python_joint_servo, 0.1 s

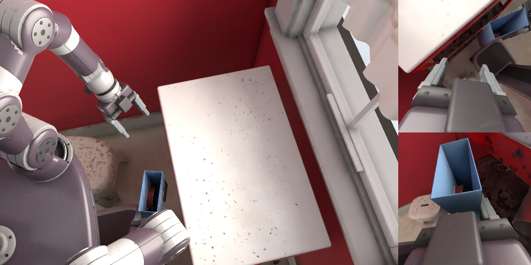R joints -25 65 47 99 -41 -84 -23, 271 70 679, 26 84 -48, 96 -30 1, 58. L joints 53 0 58 112 60 32 -160, 272 298 817, 30 -36 -88, -76 -64 0, 79. Torso joints 636. Camera 369 -164 1784, 8 37 -92, 98 -22 0
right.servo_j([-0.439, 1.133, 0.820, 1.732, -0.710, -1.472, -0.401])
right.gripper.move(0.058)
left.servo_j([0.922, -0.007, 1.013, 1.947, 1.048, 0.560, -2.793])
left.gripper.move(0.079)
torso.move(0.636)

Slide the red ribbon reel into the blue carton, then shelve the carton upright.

right.servo_j([-0.459, 1.198, 0.934, 1.479, -0.708, -1.417, -0.341])
right.gripper.move(0.054)
left.servo_j([0.921, -0.002, 1.006, 1.951, 1.050, 0.560, -2.796])
